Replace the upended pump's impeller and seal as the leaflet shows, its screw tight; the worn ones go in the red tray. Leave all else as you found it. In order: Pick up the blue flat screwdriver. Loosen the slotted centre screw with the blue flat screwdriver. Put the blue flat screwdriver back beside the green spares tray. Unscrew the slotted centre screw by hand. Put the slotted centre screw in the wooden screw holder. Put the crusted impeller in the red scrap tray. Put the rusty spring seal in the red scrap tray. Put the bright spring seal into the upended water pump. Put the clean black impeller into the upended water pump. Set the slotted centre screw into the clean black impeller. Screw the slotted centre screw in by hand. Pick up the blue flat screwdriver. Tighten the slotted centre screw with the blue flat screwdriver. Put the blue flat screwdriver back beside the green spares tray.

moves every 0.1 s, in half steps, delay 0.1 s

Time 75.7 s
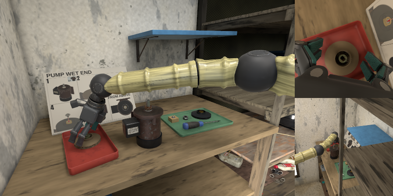C517 R430582390455589506513500599107e571517359

R513404499499520497461
R522398500498522496500
R532398501499524497500
R543406499499522497500
R559414500499522497500
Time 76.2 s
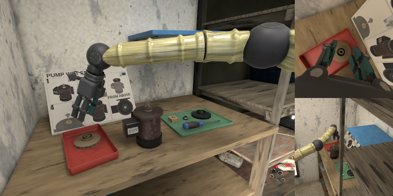C517 R434556391459590514531500595048e575499358

R572424503499524497500
R583438503498524499500
R590450500500522500500
R599464501500522500500
R604476500498522499500
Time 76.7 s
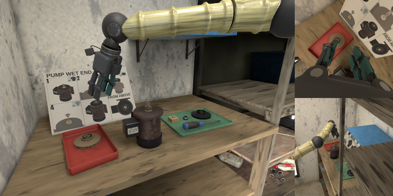C517 R454537391463590523552500586048e595480364

R606488501498522499500
R607496504501524498500
R606506501501524498500
R600516499500522500500
R575528501500518500500
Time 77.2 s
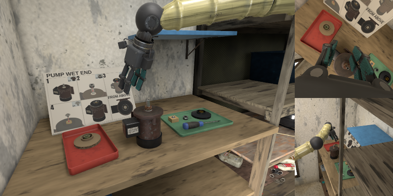C517 R483534391468589531569500572048e620467368

R544534502500512500500
R519526500
R506510499498502499500
hold
hold
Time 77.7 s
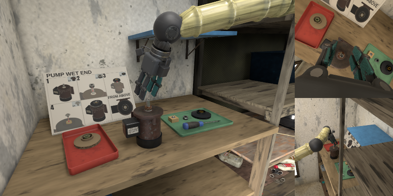C517 R495539391470589534576500565048e630466369

R498514499501500498500
R499528497
R501534498
R501532498
R501530498
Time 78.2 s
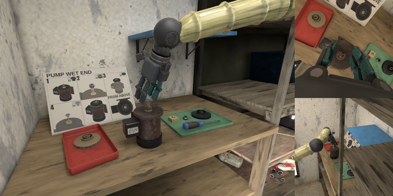C517 R495544391471589534576500565048e629467370

R499528497
R498516499
hold
hold
R501500498500500500460
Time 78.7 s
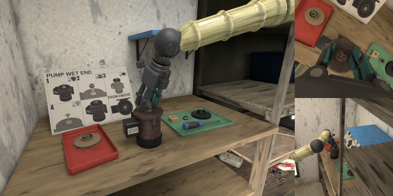C517 R495550391471589534576500565048e628469371

R500500500500500500460
R500500500500500500460
R500500500500500500464
hold
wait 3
R498500499500486500500
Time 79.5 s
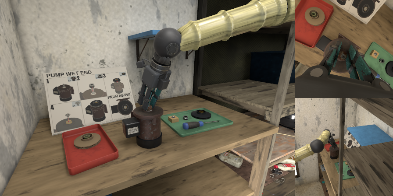C517 R495550391471589534576500565025e628469371

R498498499500472500500
R500498500500468500500
R501494498500472500500
R501480498500482500500
R500466500
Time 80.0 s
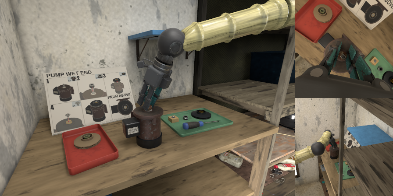C517 R495549391464589527560500580025e632473374

R501460498
R501458498
R497454498
R486452491500498500500
R453458477
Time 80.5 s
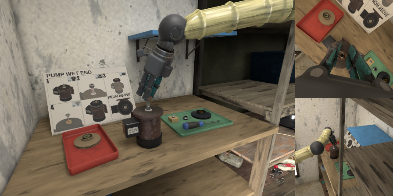C517 R495539391463589526558500581025e634470372

R422466462500496500500
R405484456
R401498454500496500500
R403514455502494501500
R405526456502494501500
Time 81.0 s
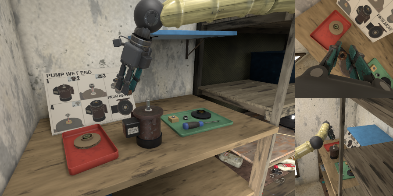C517 R475532381463590524555500583025e615468366

R411544458501496503500
R418560462501496503500
R432578469501496503500
R445590475502496501500
R460598482502494501500
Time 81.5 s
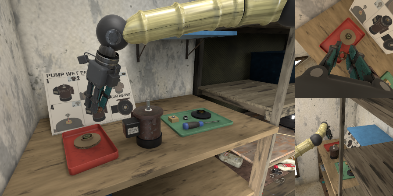C517 R451546371462590523551500586025e592476360

R473602487499494502500
R485604493499496502500
R492600497502496501500
R497576498
R498550499
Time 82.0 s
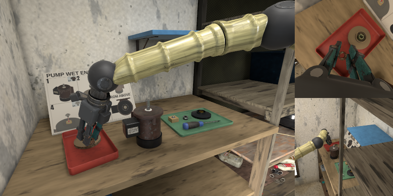C517 R444573367461589522547500588025e582490360

R502538501
R500534500499500502520
R501520498
hold
hold
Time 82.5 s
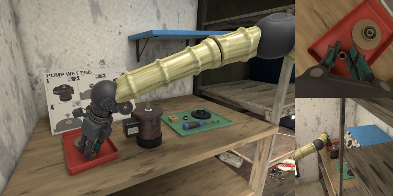C517 R444584367460589521547500588040e581495361

hold
hold
R500476500
R500448500
R503420502501504498500
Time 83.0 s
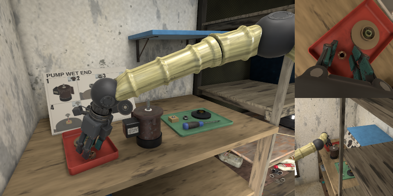C517 R444580367460589521547500588046e581494361

R510404506499508497500
R520396513498510499500
R528396520498510499500
R541402528498510499500
R550412537501508498500
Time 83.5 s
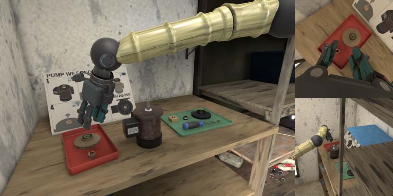C517 R449554371462590524554500584046e587481360

R561424546501508498500
R571434552498510499500
R578446556498510499500
R583458560498510499500
R585470564501510498500
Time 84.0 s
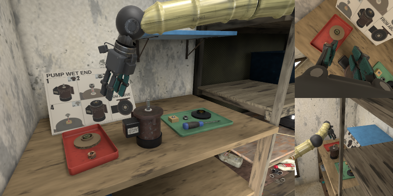C517 R468535385465590527561500579046e605470364

R587478565501510498500
R588484563498510499500
R590490567498510499500
R590496567501510498500
R589500566501510498500
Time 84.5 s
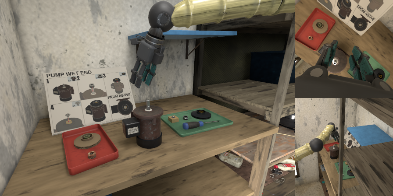C517 R492531402468590530568500573046e627468370

R588506563500510500500
R589512566500512500500
R588518563500510500500
R586526562501510498500
R585536561501510498500
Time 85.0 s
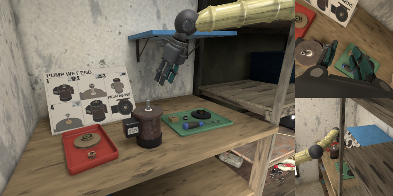C517 R517534420470590533575500566045e648470374

R581546559500510500500
R573558556500510500500
R566568549500510500500e542538512
R555582540501510498500e534542514
R543590532501510498500
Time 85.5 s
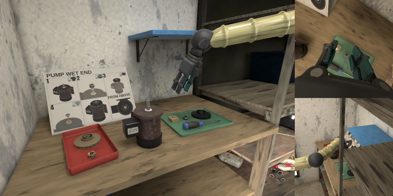C517 R537550435474590536581500559046e664478377

R532600525502510501500
R523602517502510501500
R514588509502510501500
R506566502
R501534498500502500500
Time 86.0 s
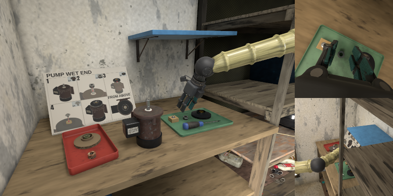C517 R544575440477589539586500551046e666488380

hold
hold
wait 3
R499498497
hold
hold
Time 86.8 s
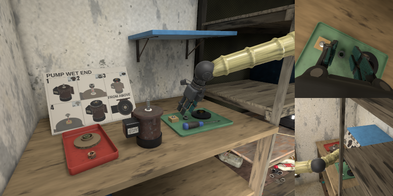C517 R544578440477589539586500551046e665489381

hold
R497512501
R494526501
R497532501
R498526499
R498512499
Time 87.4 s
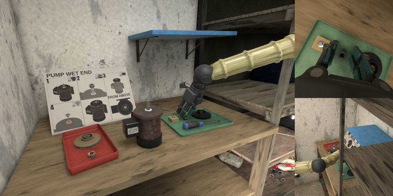C517 R544583440477589539586500551046e664491381

hold
hold
R501500498500500500460
R501500498500500500460
R498500499500500500460
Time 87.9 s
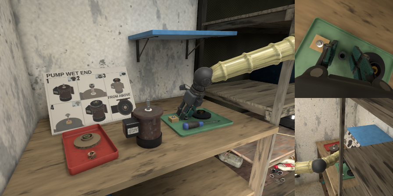C517 R544584440477589539586500551045e664492382

R498498499500500500469
hold
hold
hold
R498478499
R499452497
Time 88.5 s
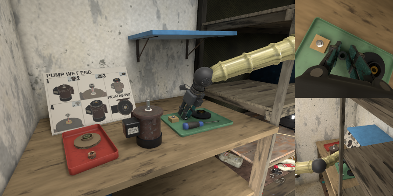C517 R544584440477589539586500551026e664492382

R496424495
R493406493500496500500
R489402488
R484402480501496498500
R472404473501496498500e491466487
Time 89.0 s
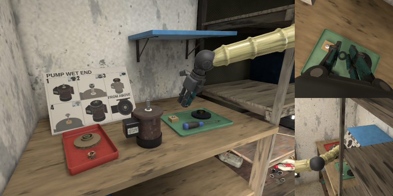C517 R542564439476589538585500552026e666483379

R465410466500496500500
R457420459500496500500
R451428450498496499500
R441440439498496499500
R436452436500496500500
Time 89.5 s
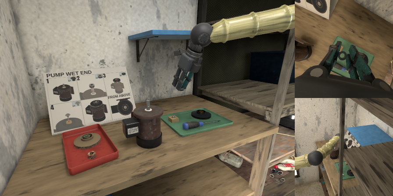C517 R532541429475589537583500556026e661473375

R431464433500496500500
R431474430500496500500
R427484428500496500500
R427490428500496500500
R427498428500496500500
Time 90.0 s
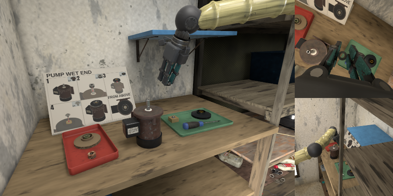C517 R514531410474589537581500559026e646465371

R428504426499494502500
R435516435
R449526449500496500500
R472532470
R490530489
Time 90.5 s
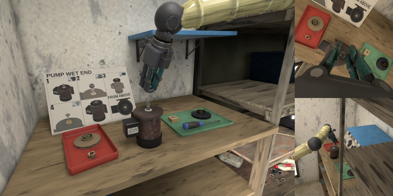C517 R496534392472589536579500562026e630463367

R499518497
hold
R500498500
hold
hold
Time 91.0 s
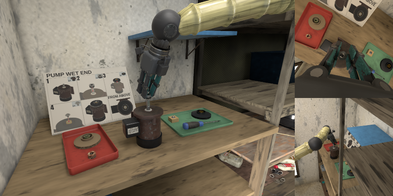C517 R495538391472589535578500562026e628464368

hold
hold
R500500500
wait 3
R502504497
R502510497
R499512497
R498512499
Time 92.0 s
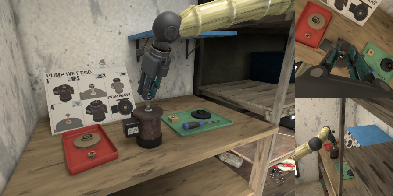C517 R495540391472589535578500562026e628464368

R501516498e500512507
R501520498
R500526500
R500530500
R500528500
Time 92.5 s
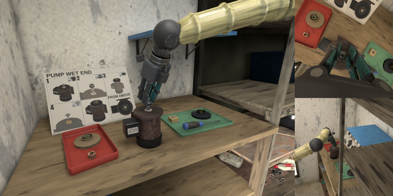C517 R495545391472589535578500562025e628467369

R500524500
R501518498
R501512498
R500506500
hold
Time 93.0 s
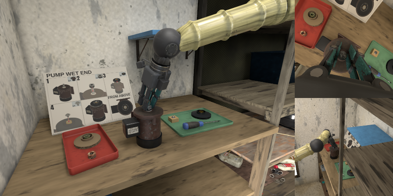C517 R495550391472589535578500562025e627469370

hold
R500506500500500500522
hold
hold
hold
hold
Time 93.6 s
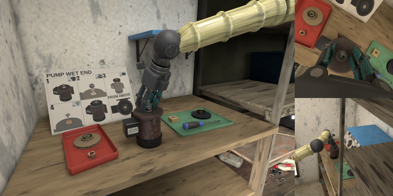C517 R495551391472589535578500562048e627469370

hold
hold
R498476499
R500450500
R508436505500502500500
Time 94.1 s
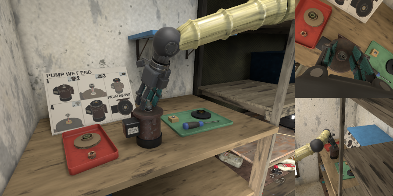C517 R495547391472589535578500562048e627468370

R519436515
R545450538500504500500
R571468559500506500500
R584482570500508500500
R585492571500508500540
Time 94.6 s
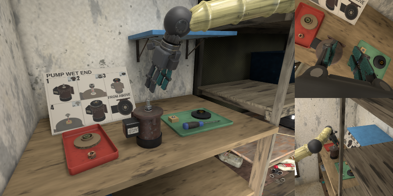C517 R507535401473589536581500559048e638464370

R582498569500506500540
R582500569501506498540
R584504570501508498537
R584510570500508500500e567526510
R584516570500506500500
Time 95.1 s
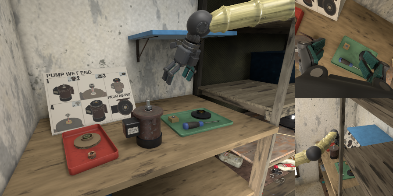C517 R530535420476589538584500554112e658467372

R584522570500506500500
R579530566501508498500
R575538562501508498500
R573550561500508500500
R568560557500508500500
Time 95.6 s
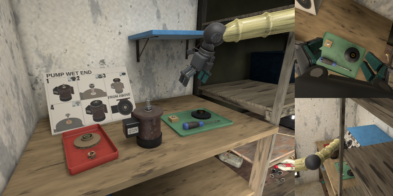C517 R552543438478589539588500548112e675475374

R559574549501506498500
R547584542501506498500
R537592531500508500500
R527598522502508501500e508546514
R514586511e499538513
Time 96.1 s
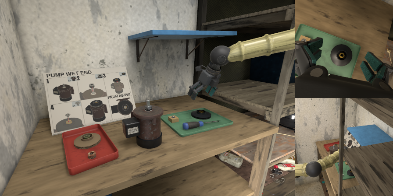C517 R566566450481589540591500542112e682485376

R505566503500504500500
R501532498
R499508497
hold
hold
